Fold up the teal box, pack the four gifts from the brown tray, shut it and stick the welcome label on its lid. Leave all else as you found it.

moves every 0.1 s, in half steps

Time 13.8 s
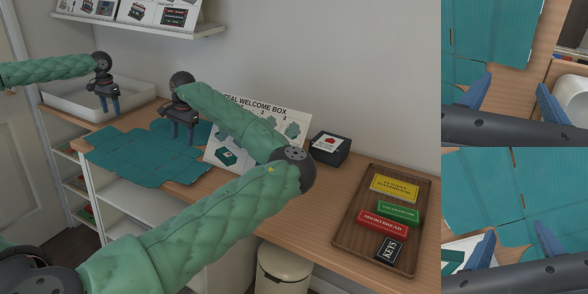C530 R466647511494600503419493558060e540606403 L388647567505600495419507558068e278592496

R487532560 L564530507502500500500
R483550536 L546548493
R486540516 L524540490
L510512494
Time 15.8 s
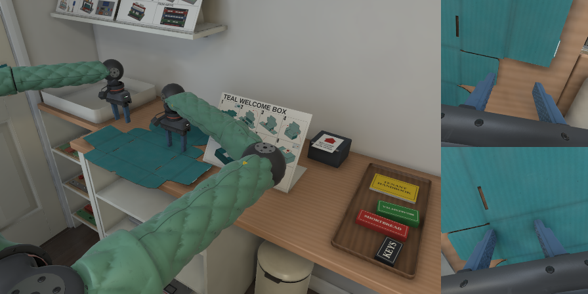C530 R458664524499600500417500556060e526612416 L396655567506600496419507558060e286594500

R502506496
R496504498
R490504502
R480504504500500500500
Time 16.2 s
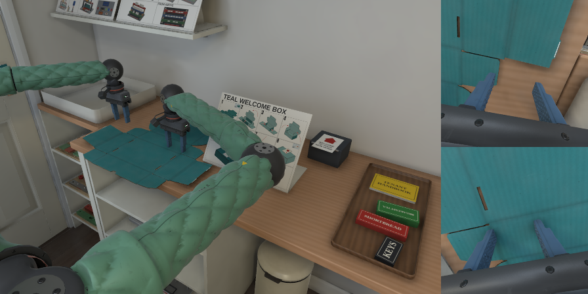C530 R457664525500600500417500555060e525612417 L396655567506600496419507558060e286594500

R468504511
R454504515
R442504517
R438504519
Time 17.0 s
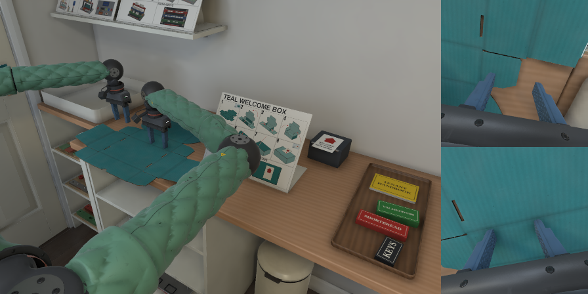C530 R439664532500600500417500556060e511612427 L396655567506600496419507558060e286594500

R488504502
hold
hold
R490504500
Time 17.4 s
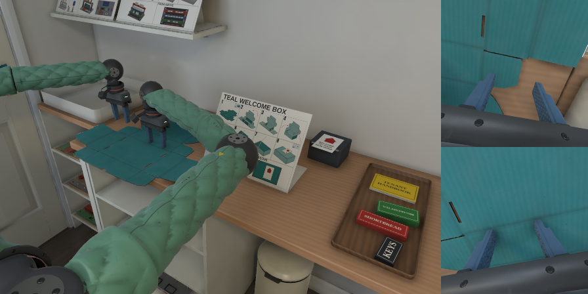C530 R438664532500600500417500556060e510612428 L396655567506600496419507558060e286594500

R478504504
R464504511
R458504513
R464504511
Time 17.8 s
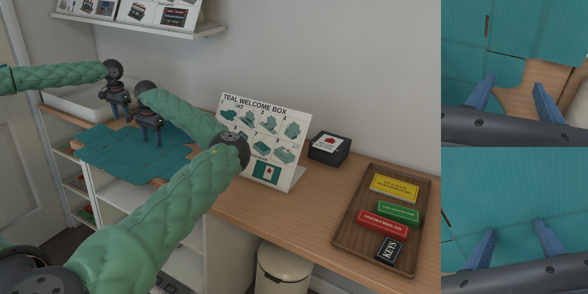C530 R431664535500600500417500556060e505612431 L396655567506600496419507558060e286594500

R470502506
R486490502
R498474498 L500496496
R528450490502500502500 L490494488500496500500
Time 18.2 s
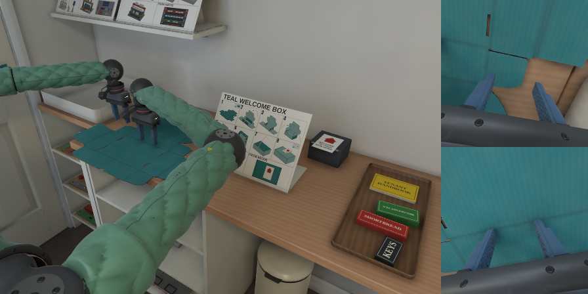C530 R428662536500600500417500555060e502611433 L395655567506600496419507558060e286594500

R556438479 L482492482500492500500
R579452467504500504500 L486492486
R587472457502500506500
R593492452502500506500
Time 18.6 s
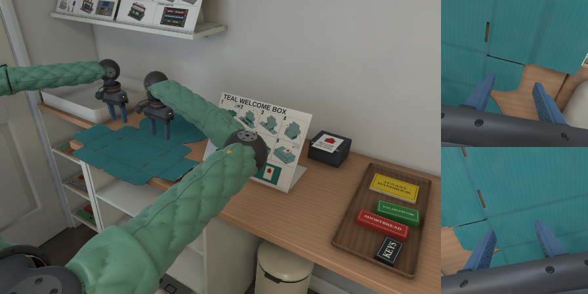C530 R444654529497600502417496555060e516608424 L393654565506600496417507555060e283594498

R589500452502500504500 L502498498
R589500453502500504500
R583498453502500504500
R553498467
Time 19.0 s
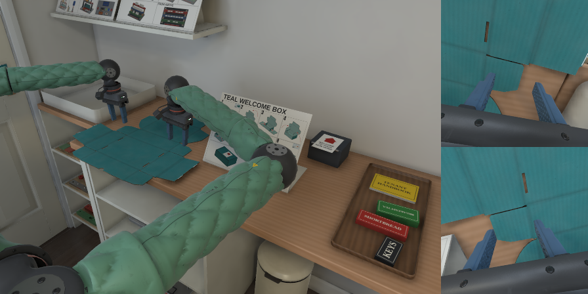C530 R461654520494600504417493555060e531610412 L393655565506600496417507555060e283594498

R520498486
hold
hold
R506520496500500502500 L510520492500500498500
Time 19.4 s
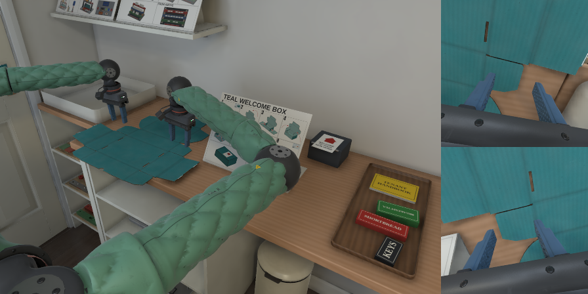C530 R462655519494600504417493555060e533610410 L393655565506600496417507555060e283594498

R514540492502500504500 L520540486e522518512
R512546492 L518544488498500498500e526518514
R504532496 L510530494
R496520498 L500520498
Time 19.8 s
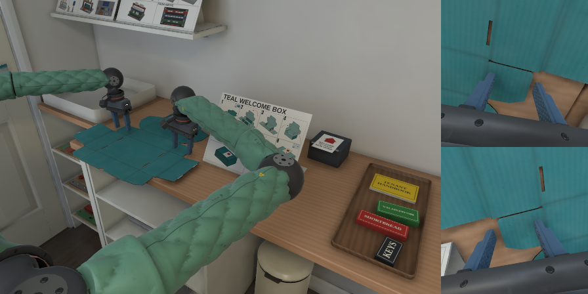C530 R464663518492600505417491555060e535615408 L396663564507600495417509555060e284597499

R496514500 L500516496
R494506502 L506506494
R492502504 L510502490
R490502504500500500500 L512502490500500502500
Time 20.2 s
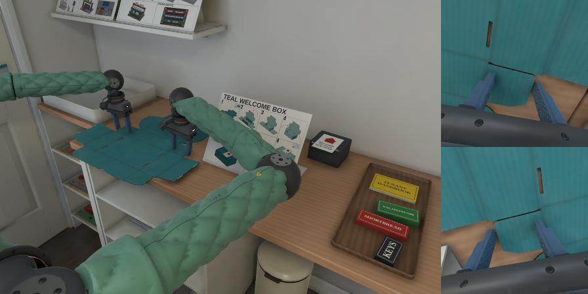C530 R463664519493600504417492555061e534616409 L396664563507600495417508555060e284597499

R490500504498500498500 L512500492502500504500
R492490502496500492500 L510490492506500508500
R494478502492500486500 L508476494508500512500
R490464502490500482500 L510462492512500518500
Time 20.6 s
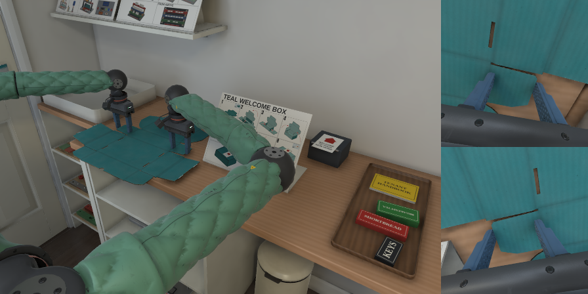C530 R462663520501600499417502556061e530613412 L397663563499600500417499555061e287596500

R486456504488500480500 L516456486514500520500
R480458508490500482500 L522456482512500520500e550470513
R478460510492498486500 L524460484508500514500e544476511
R490476502502498504500 L512474492498500496500e516500506
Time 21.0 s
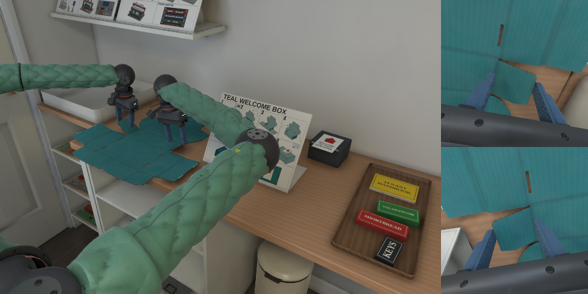C530 R459655522513599491418516554061e522604420 L400655561487599509418484554060e293589501

R506492494514500522500 L494492502486500476500e482526498
R524518484521502534500 L480516510479500468500e466544495
R526532482523500536500 L478532512479500466500e466552495
R518536486523500536500 L486536506477500466500e472552494
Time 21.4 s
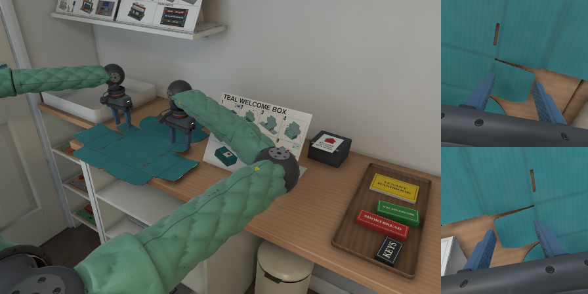C530 R463659519491599506417490555060e533612410 L397660563508600494417510555060e285595499

R504524494523500534500 L496524500477500466500e484544498
R492500502521500534500 L506498494479500466500
R490478504521500532495 L510478490481500466496
R486460504516500526500 L512458488486500474500
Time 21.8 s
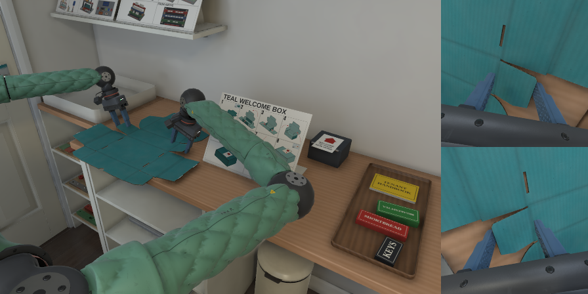C530 R461659520470593520422464552060e541623401 L398659562530593480422536551060e279601498

R486452506510500518485 L516450488490500484485
R478448512 L526448484494500492500
R472454516502500504475e473484532 L532454479498500496490
R462462521e467478539 L538462473
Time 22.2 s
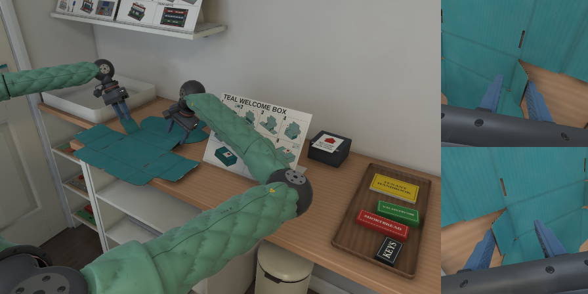C530 R457650523464591523425458550050e540622402 L403650559535591477424542550035e279601498

R458472525e459486545 L541472469
R450486527 L549484465
R449498531 L553496465e544496519
R449512531 L555514463e542500517
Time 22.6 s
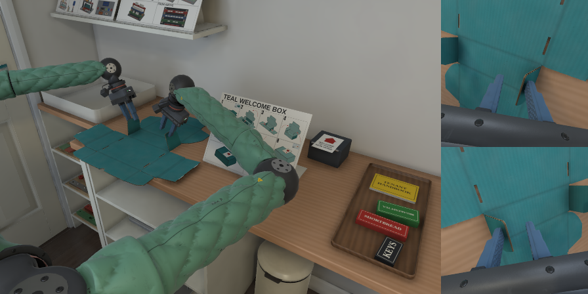C530 R447648530464591523425458550035e533619410 L413648553535591477424542550035e283599499

R452522529 L551524465
R460534523 L542536471
R468540517 L532540477
R482544508 L518544486
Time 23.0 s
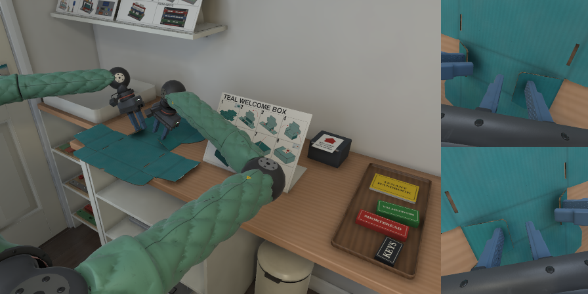C530 R439656535464591523425458550035e526622416 L420656547535591477424542550035e288601501

R496538498 L504536496
R504522494 L498522498
R504506496
hold
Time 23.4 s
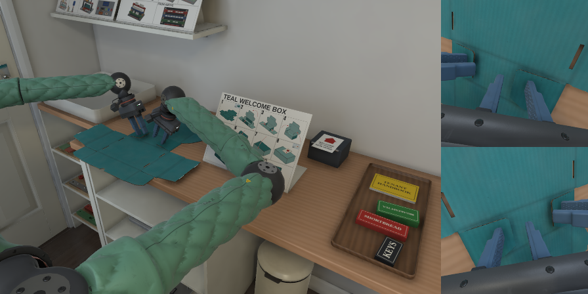C530 R439660535464590524425457550035e526625415 L420660547536590477425543550034e288603501

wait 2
R502496496500500498500 L498494498500500502500
R508468494498500494500 L492466502502500506500
R518436488494500490510 L482434508506500510511e516468504
R534412475490500484500 L466412519510500516500e512454500
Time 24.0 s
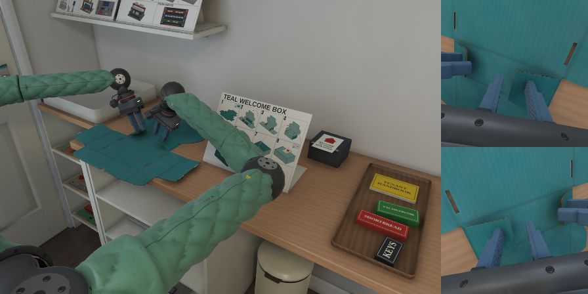C530 R441655534467592522423461551035e526621416 L419655549532592478423539551035e288600501

R547414457488500482525 L446414523512500520525e504454496
R549438429490500482500 L420436511510500518500e480470488
R540466405492500486500 L400464492508500514500
R518488390492500488500 L393488468508500512500
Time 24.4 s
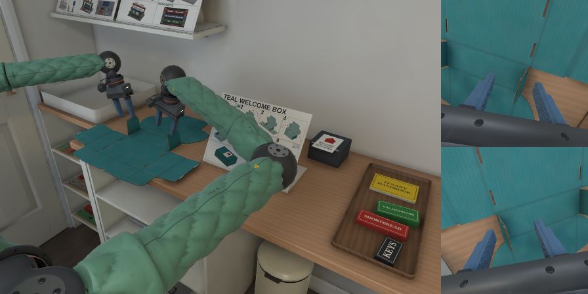C530 R449642521479597515420474553060e533609410 L403642551522596485419526553060e280592497

R498498384492500490500 L399496450508500512500
R480506382492500490500 L407504431506500512500e423512459
R470510384492500490500 L415508419506500512500e427508457
R462518387492500490500 L417516415506500512500e429512455
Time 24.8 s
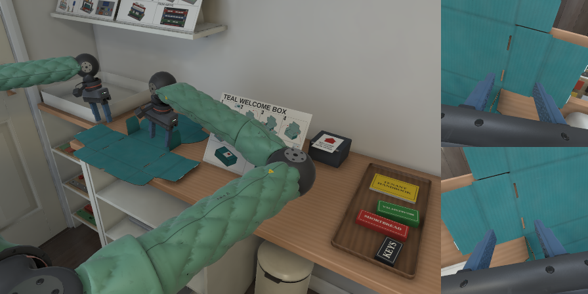C530 R446643498486598510418483555060e540607402 L383643539514599491418517554060e262594488

R462524393492498490500 L423524417506502512500
R462548401492498488500 L431546421504502512500
R465562419492500490500 L447562433504500510500
R477548450494500494500 L469548459
